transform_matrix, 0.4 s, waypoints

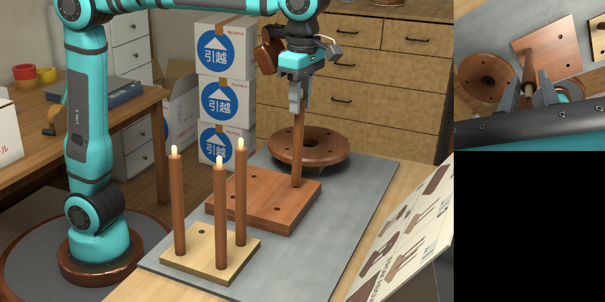R 658 128 242, 0 0 -100, -1 -100 0, 30. Camera 1195 -793 659, -56 70 -45, 78 62 -1
matrix: 1.000 -0.008 -0.002 0.658 -0.008 -1.000 0.005 0.128 -0.002 -0.005 -1.000 0.242; gripper: 0.030

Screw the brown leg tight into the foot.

matrix: 1.000 -0.020 -0.003 0.658 -0.020 -1.000 -0.003 0.128 -0.003 0.003 -1.000 0.242; gripper: 0.000
